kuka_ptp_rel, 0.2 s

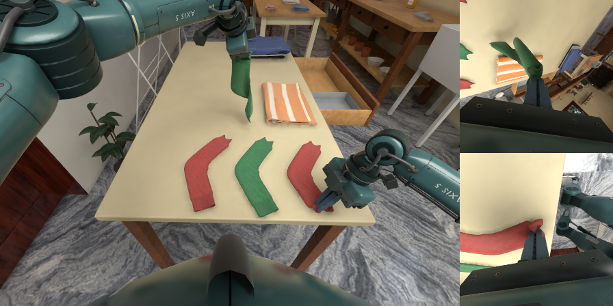R joints 29 56 -37 113 -102 88 -58, 382 -236 168, -5 32 -95, -99 -15 0, 3. L joints 104 -1 -102 42 -91 51 -41, 722 -39 424, 66 -25 -71, 74 9 66, 3. Torso joints 377. Base. Head 0 46. Camera 110 0 638, 70 0 -72, 0 -100 0

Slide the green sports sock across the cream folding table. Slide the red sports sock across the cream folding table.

R: GRIP(1.0)
L: GRIP(0.0)
